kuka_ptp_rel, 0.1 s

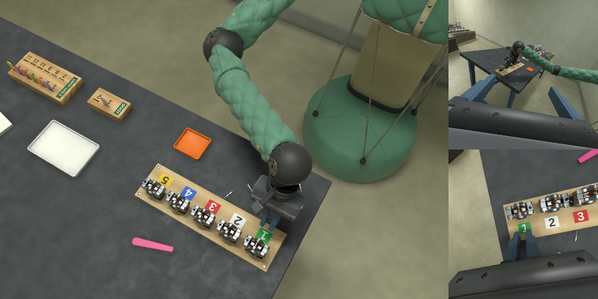R joints 65 19 -56 87 46 -98 -132, 922 -6 83, 35 2 -94, 6 -100 0, 12. L joints 10 49 22 132 -74 66 -19, 584 355 317, 49 -85 -20, -86 -51 5, 110. Torso joints 626. Camera 1220 114 1056, -37 -29 -88, -56 83 -4

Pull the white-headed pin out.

R: PTP_REL {A1 0.04, A2 -0.09, A3 -0.05, A4 -0.24, A5 -0.03, A6 0.12, A7 -0.09}
